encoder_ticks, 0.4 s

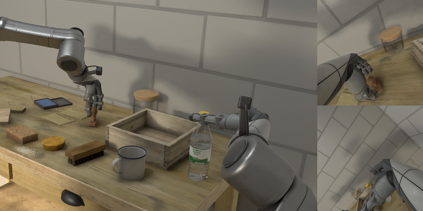R joints 23 33 0 105 -96 49 -125, 620 -135 250, 6 100 -4, 100 -7 -6, 104, tips 9 -10 133, 25 112 135, 7 113 135, -11 113 131. L joints 53 83 -57 98 -126 70 -96, 623 476 57, 6 -6 -100, -70 -71 0, 57, tips 13 -15 134, 25 -87 136, 6 -87 135, -11 -88 131. Torso joints 586. Camera 125 -623 488, 54 78 -32, 83 -56 6
2312,2425,2049,3241,958,2601,630,104,9,-10,133,25,112,135,7,113,135,-11,113,131,2647,2990,1402,3166,617,2839,950,57,13,-15,134,25,-87,136,6,-87,135,-11,-88,131,586

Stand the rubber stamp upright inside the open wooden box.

2312,2425,2049,3242,958,2601,631,104,9,-10,133,25,112,135,7,113,135,-11,113,131,2646,2990,1402,3166,618,2839,950,46,14,-22,134,25,-80,135,6,-81,135,-11,-81,131,586
